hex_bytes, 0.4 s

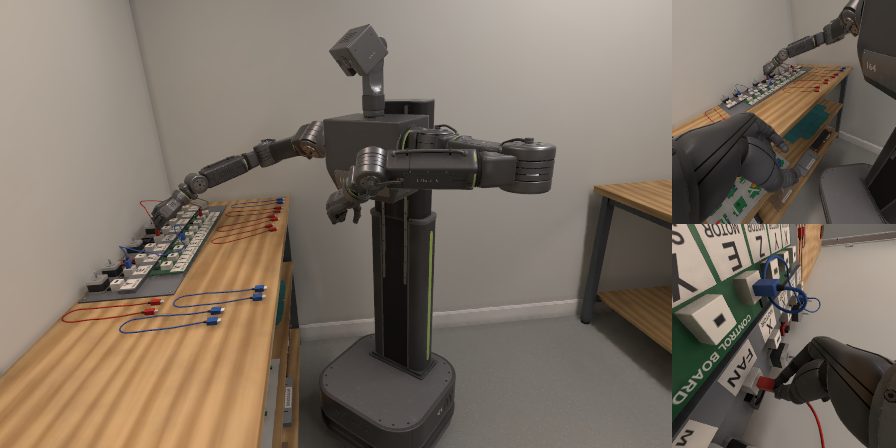R -649 464 1286, -72 69 8, -13 -1 -99, 0, tips 7 32 105, 14 42 105, 6 37 55, -8 34 50, -18 34 45. L 9 330 895, 19 88 44, 92 0 -40, 13, tips 13 -21 104, 13 -58 105, 6 -37 62, -8 -34 55, -18 -33 50. Base. Camera 526, -2 36 93, 100 6 0

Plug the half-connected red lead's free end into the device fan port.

7BB8047BF800800800FFF8008008008008008008008008008008008008008008007FD7F9800800800800D3D800800800800800800800800800800800800800800800800800800
